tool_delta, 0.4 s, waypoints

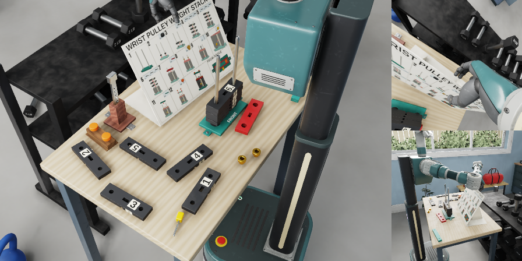R -88 855 1258, 41 87 -27, -66 49 57, 56, tips 15 11 124, 23 82 125, 6 82 125, -10 40 66, -22 39 59. Base. Camera 1108, 0 75 67, 100 0 0

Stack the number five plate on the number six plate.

R500500474500500500499t500500500i500500500m500500500r500500500l501500500 B500500500
